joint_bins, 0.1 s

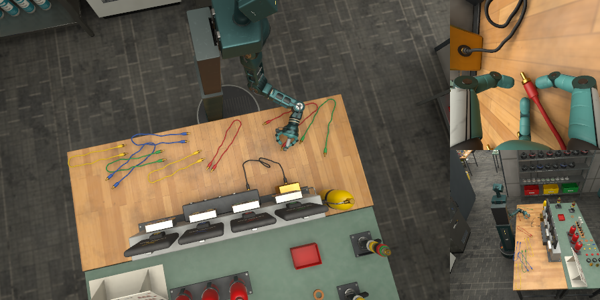R joints 41 8 83 -85 -77 -91, 239 -414 14, -33 -63 -71, 33 62 -71, 40, tips 0 -28 136, 24 14 136, -25 14 136. Torso joints 639. Base. Camera -153 -564 1482, 3 14 -99, 98 -21 0

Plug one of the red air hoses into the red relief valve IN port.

128 128 127 128 128 128 124 128 124 132 132 131 132 125 130 132 128 128 128 128
